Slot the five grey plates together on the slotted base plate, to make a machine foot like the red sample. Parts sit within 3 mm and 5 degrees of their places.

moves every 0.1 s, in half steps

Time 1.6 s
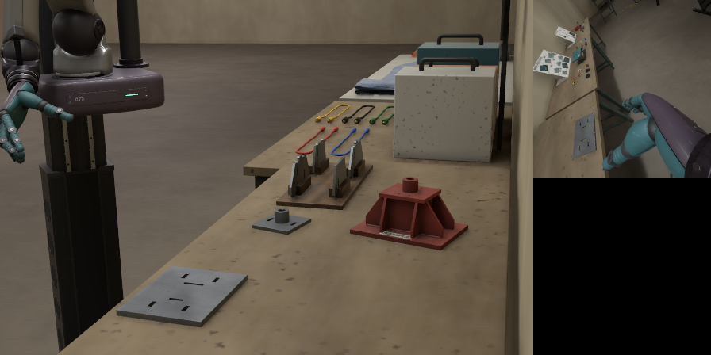C514 R390567606575549455435539434096t515488623i521606624m504606625r487607622l472604602e378447656

hold
B496503500
B488512500
R500498504 B476523500
B467533500
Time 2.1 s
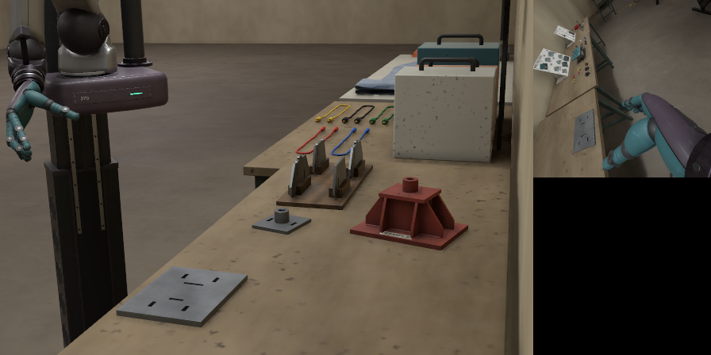C514 R393567614575549455435539434096t515488623i521606624m504606625r487607622l472604602e380447662

B461537500
B462537500
B467532500
B476523499
B488512499
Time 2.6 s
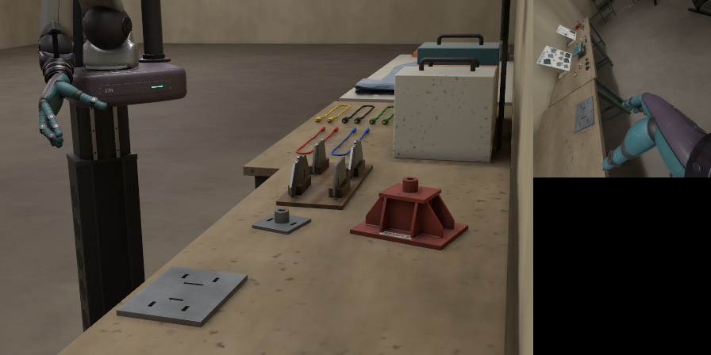C514 R401567638575549455435538434096t515488623i521606624m504606625r487607622l472604602e388447686

hold
hold
hold
hold
hold
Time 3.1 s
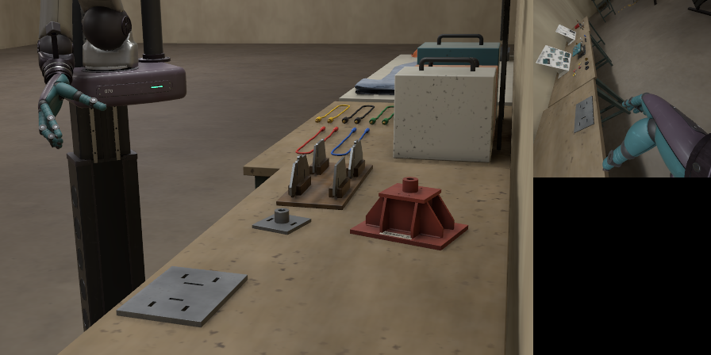C514 R400567637575549455435539434096t515488623i521606624m504606625r487607622l472604602e388447687

hold
hold
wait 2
Rr500497501
Ri501500500m501500500r500476499l501488505
Ri502500500m502500500r501442481l504457504
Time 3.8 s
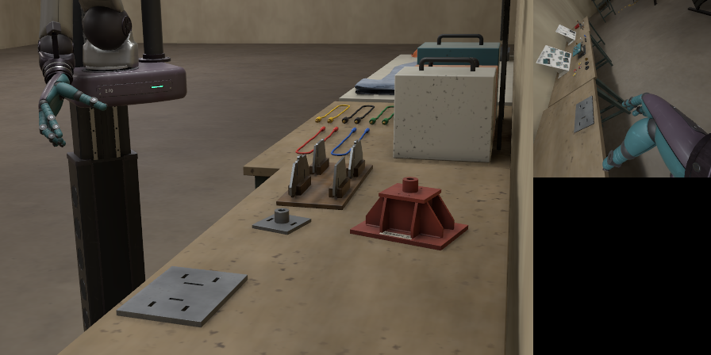C514 R400567637575549455435539434096t515488623i522605624m504606625r487590622l473597606e389447687

Ri502500500r502440455l507437480
Rr503463450l506450456
Rr501489468l502478458
Rr501499489l500498477
Rl500501492
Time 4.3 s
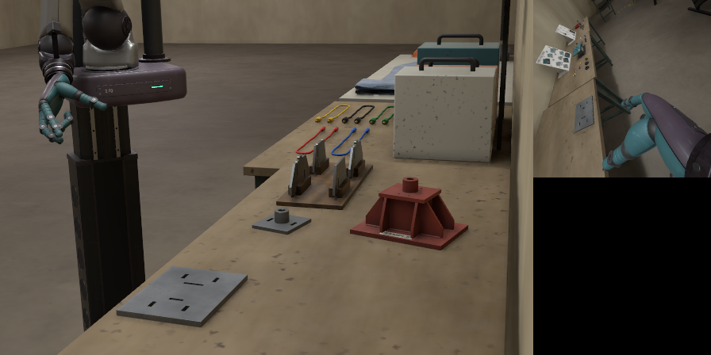C514 R400567637575549455435539435096t515488623i523606624m506606625r490539570l478538563e389447687

R509500504499496503500t500508501i500489501m500492500r500501495l501501496
R537500510498488510500t500512501i500485501m500488500
R568498518496476518500t500513501i501487500m500488500
R602498526494466528500t500512500i501489500m500488500
R620498532494458532500t500513500i500495500m500488500
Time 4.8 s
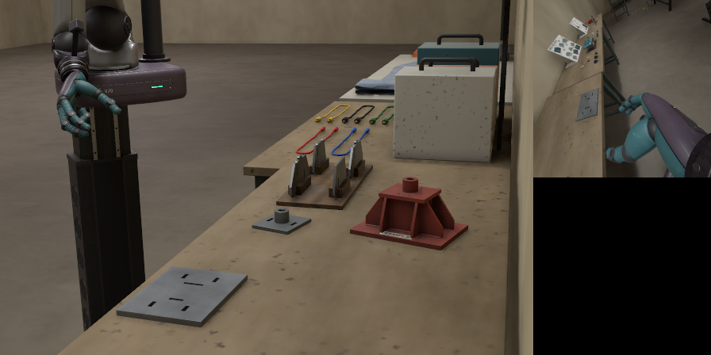C514 R413567641574557465441530425069t515504624i524587625m506590625r490540566l479539560e394446688

R631500535494456535500t500506500i500494500m500489500
R634500536494454535500t500505500i500495500m501495500
R634500536492454536500i500499500m501500500
R634498536494454535500t500510499i500496500m500497499r500500499l500501499
R633498539494454535500t500501500i500499500m500499500r501500500l500501500
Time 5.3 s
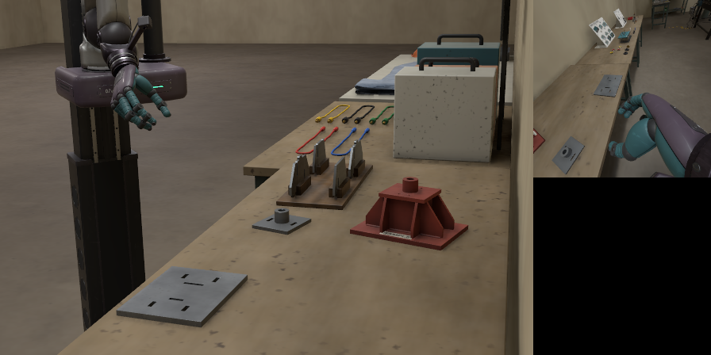C514 R442568649565575485465512407052t515515624i524582625m506582625r490540566l479539559e409442696

R632500541494454532500t500506500i500495500m500495500r500500499l500500499
R632500546493452531500t500497500i500501500m500500501r500500501l500500501
R630502549494452528500t500498500i500501500
R626504556496450522500m500502500
R623506562497450520500
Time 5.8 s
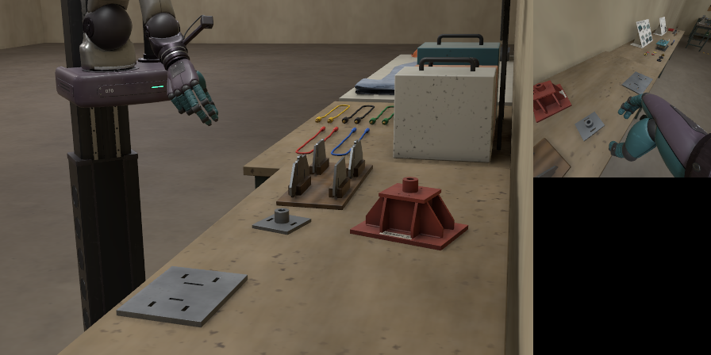C514 R470569660549587503498504400053t515513624i524581625m506581626r490540566l478539560e420442705

R618508569498448514500
R613508574499448512500
R607510579501448506500
R603512584504448503500
R597514591505448497500
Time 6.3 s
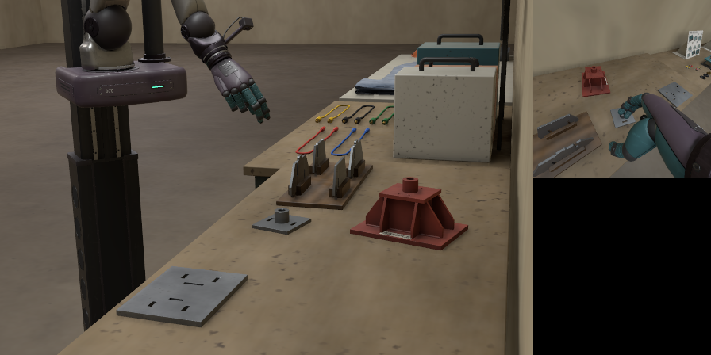C514 R494572677538590520536505407054t515513624i524581625m506582625r490540566l478539560e429444705

R592516594508448494500
R586516599511448490500
R581518602513446486500
R576518607518448482500
R571520610520448478500
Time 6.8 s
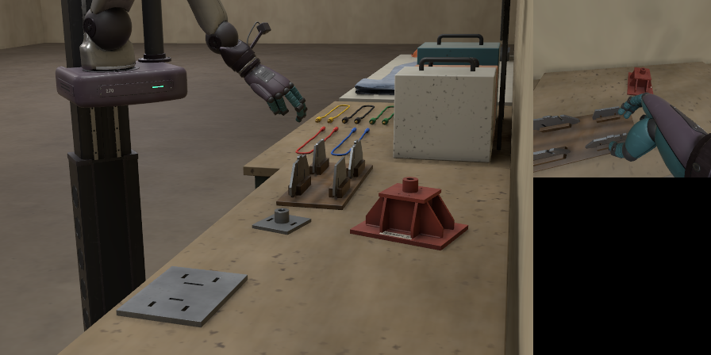C514 R512576700533585542570508429054t515513624i524581625m506582625r490540566l478539560e436451693

R566520612522450477500e537580395
R563520612521450475500
R561520612523452475500
R556522602522456477500
R539528574519462481500
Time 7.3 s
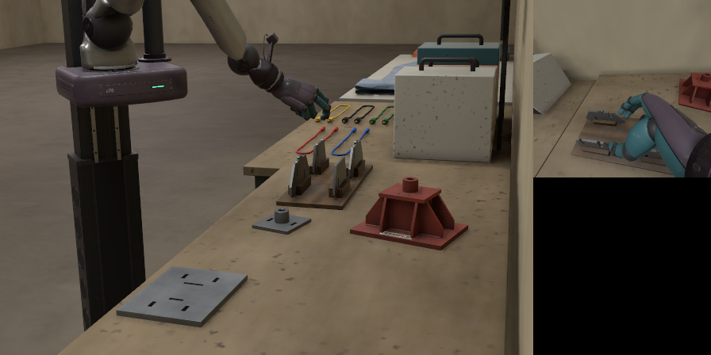C514 R526581725526572565591504460054t515513624i524581625m506582625r490540566l478539560e445471671

R523528544514472484500
R508520519
R501508506504494495500
hold
hold
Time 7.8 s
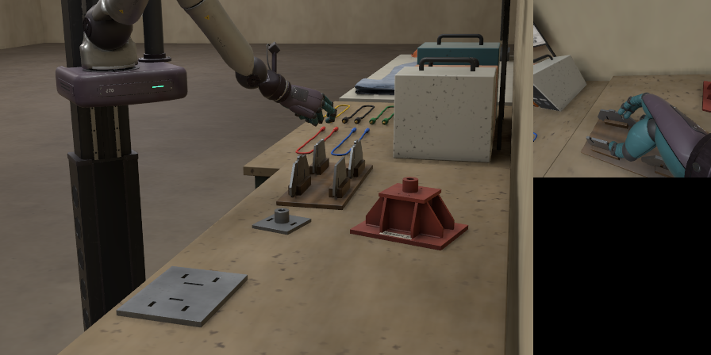C514 R528584729523567571595500469054t515513624i524581625m506582625r490540566l478539560e446486661

hold
hold
hold
R496498500
R494498501
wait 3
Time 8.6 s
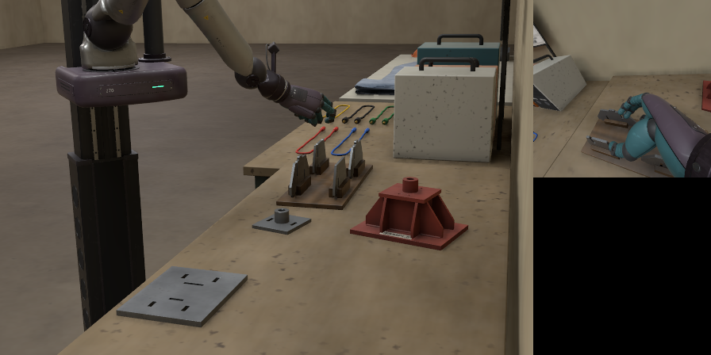C514 R528584729523567571595501469054t515513624i524581625m506582625r490540566l478539560e445486661

R498520514t500505500i500495500m500495500
R500544530
R503568544t500505500i500495500m500495500
R503576548t500504500i500495500m500495500
R504574550t500504500i500495500m500495500
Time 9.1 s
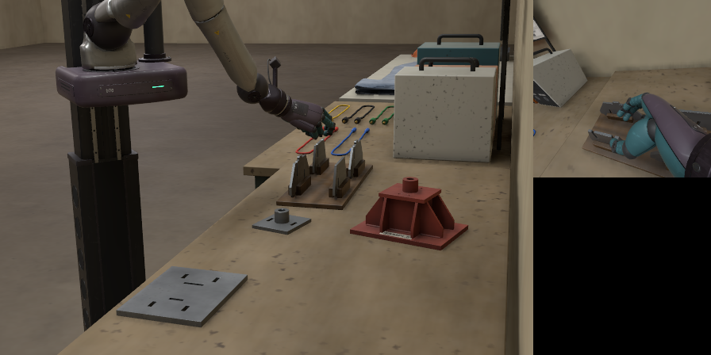C514 R528596736523567571595501469041t515519624i524574625m506574625r490540566l478539560e454492664

R507566548i500495500m500495500
R508552545t500504500i500495500m500495500
R509542538t500504500i500495500m500495500
R506532533t500504500i500495500m500495500
R505526527t500504500i500495500m500495500
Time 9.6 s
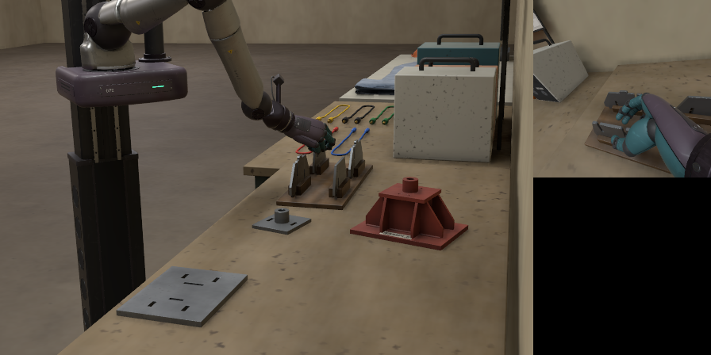C514 R531606744523567571595501469027t515524624i524566625m506567625r490540566l478539560e465502670

R503514519t500504500i500495500m500495500
Rt500504500i500495500m500495500
R499500503t500504500i500495500m500495500
Rt500505500i500495500m500495500
Rt500505500i500494500m500495500
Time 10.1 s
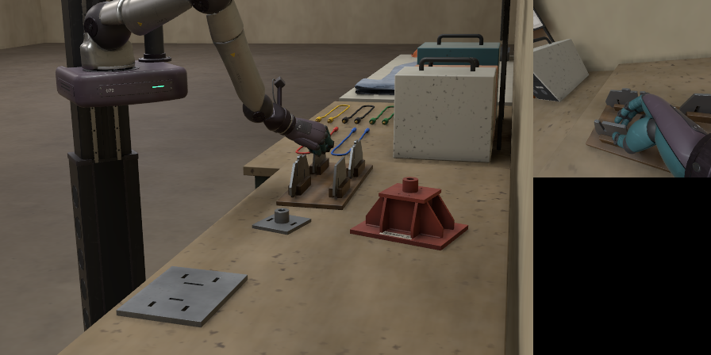C514 R531608746523567571595501469013t515531624i524559626m506559626r490540566l478539560e467504672

Rt500505500i500494500m500495500
Rt500505500i500494500m500494500
Rt499505500i500494500m500494500
Rt499505500
Rt500507498i499496498m500497498r500500499l501500499
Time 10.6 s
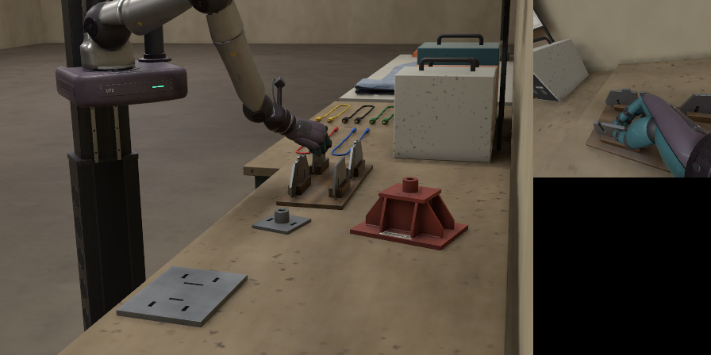C514 R531608746523567571595501469003t515534625i525552626m507553626r490540566l478539560e467504672

Rt502515494i498494496m499494495r500500497l501500497
Rt502521491i497491495m499491494
Rr500500497
Ri497489496r500500497l500500498
Rm499490495r500500497l500500498
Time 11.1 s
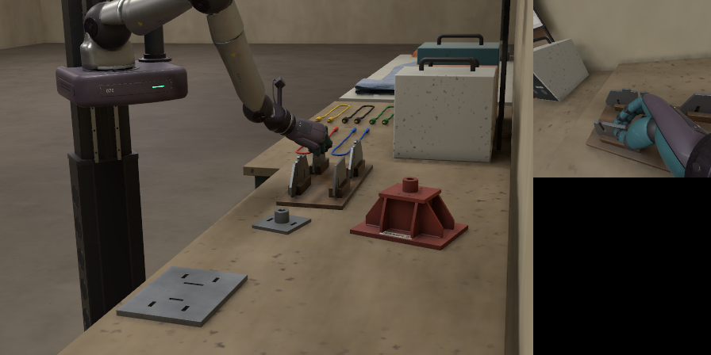C514 R531608746523567571595501469001t515537624i524552625m507553625r490540562l479540556e467504672

Rr500500497l501500498
Rt503519493r500500497l501501498
hold
Rr500501497l500500498
R496496502
R496484502i497490496l500500498
R496470502
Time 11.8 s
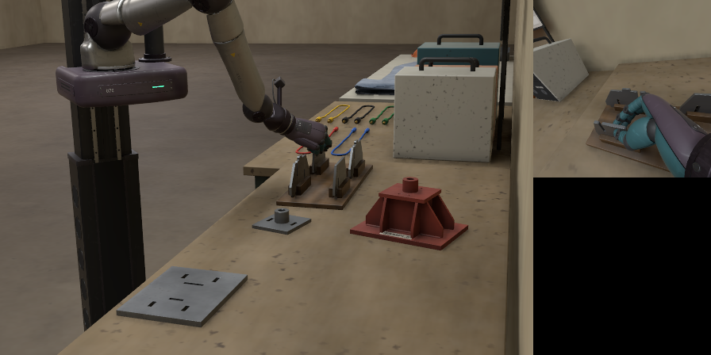C514 R531608746523567571595501469001t515536624i524552625m507552625r491541557l479540552e467504672

R498454501m498491496r499501499l500501499
R498446501
R497442499
R497446499r500502499l500501499
R497462499
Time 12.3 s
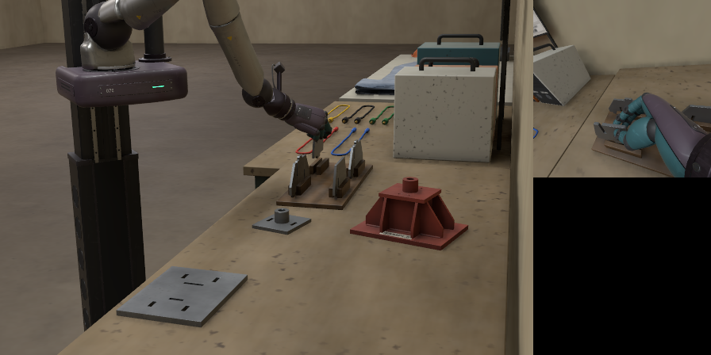C514 R531597746523567570595501469001t515536624i524552626m506552625r490542556l478541551e464494673

hold
hold
R498496501
hold
hold
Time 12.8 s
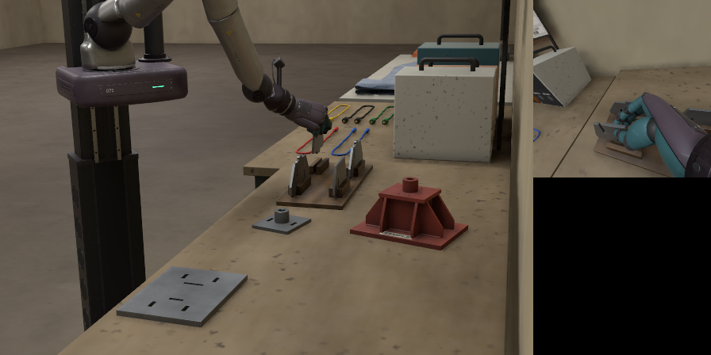C514 R531595746523567571595501469001t515536624i524552626m506552625r490543556l478542550e463492673

hold
R496468497
R493440490501504497500
R481426460501510497500
R465438428500518500500e437432488
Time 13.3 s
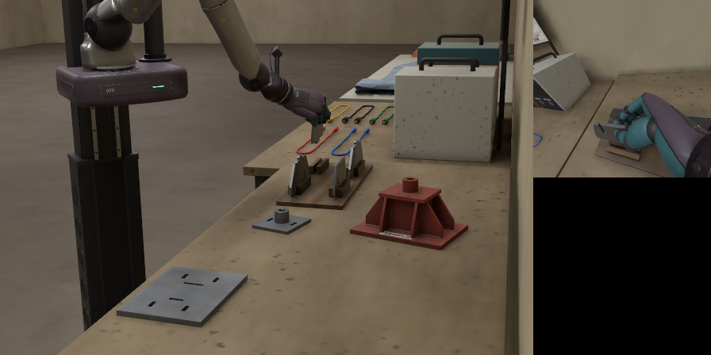C514 R530587742526567570594500466001t515536624i524552626m506552625r490543556l478542550e459486673

R454458400500526500500
R450476386500530500500
R449488380502530499500
R448492378502530499500
R445492378499532498500
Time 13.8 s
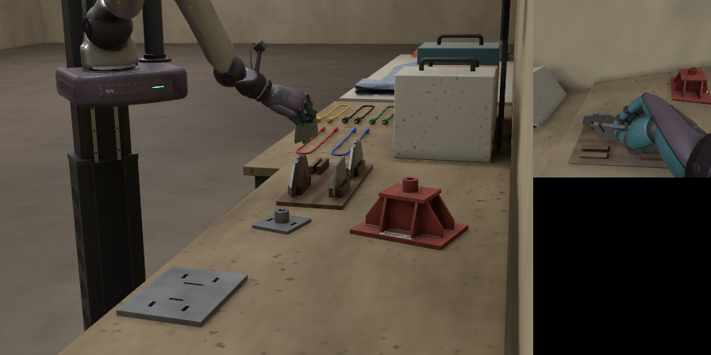C514 R520582717540566563584500446001t515536624i524552626m506552625r490543556l478542550e443477665

R446490379499532498500
R446490379499532498500
R446492379502530499500
R446492379502530499500
R446492379500532500500
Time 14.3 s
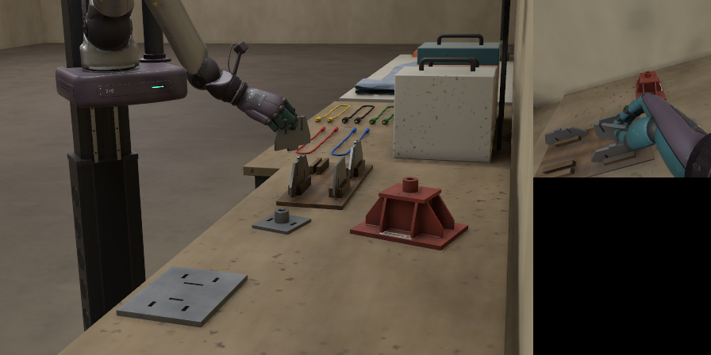C514 R510581690554566552569499428001t515536624i524552626m506552625r490543556l478542550e426474659

R448492378500532500500
R446494379499532498500t504520492i497489495
R446496379499530498500
R446496379499530498500
R448496378502532499500e449494497
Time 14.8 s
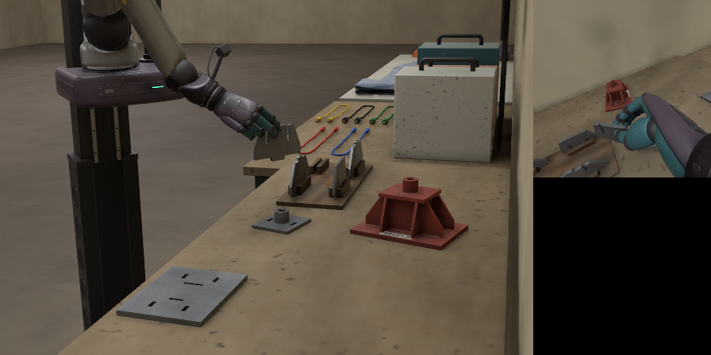C514 R499580663565566537550499414001t515536624i525551625m506552625r490543556l478542550e411472656

R449496380502532499500e454496499
R449496380500532500500
R449496380499530498500
R449498380499530498500
R449500380499532498500
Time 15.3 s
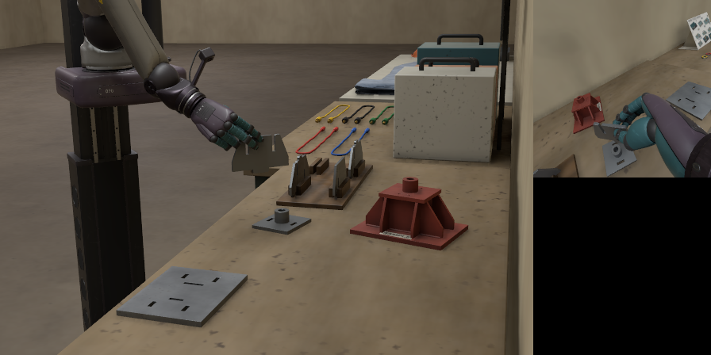C514 R489580636573565521529499404001t515536624i525551625m506552625r490543556l478542550e401472655

R449500380500532500500
R449500380500532500500
R449502380500530500500
R449502380499530498500
R449504380499530498500
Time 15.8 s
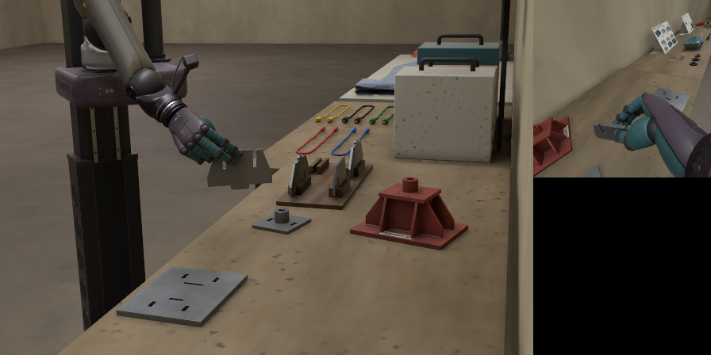C514 R478581609576565504507499400001t515536624i525551625m506552625r490543556l478542550e396474654

R449502382499532498500
R449504382500532500500
R451502381500532500500
R452502383500530500500
R452504383499530498500
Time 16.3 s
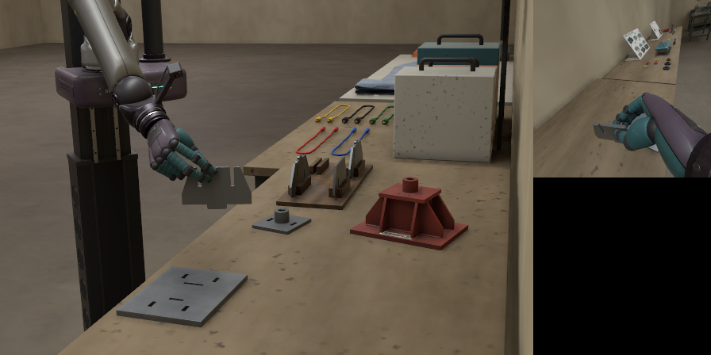C514 R468583582575565487484499401001t515536624i525551625m506552625r490543556l478542550e396479651

R452512387499530498500t505520493i496489495m500491495
R457524396499528498500
R465544417500524500500
R474560437500520500500
R484572461500516500500
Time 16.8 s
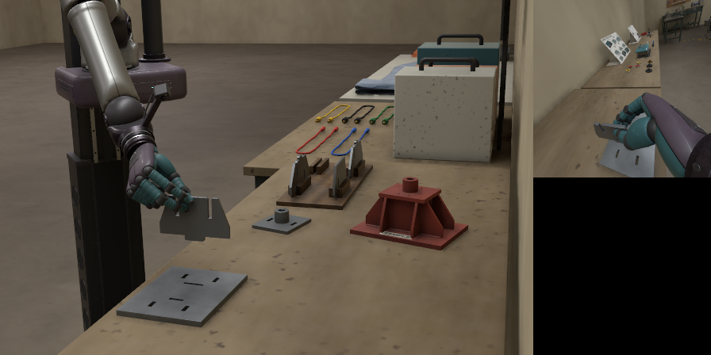C514 R460592561572564474466500406001t515536624i524551625m507552625r490543556l478542550e400489645

R489574479498512501500
R496570493
R498560501
R499544503
R497528504500502500500
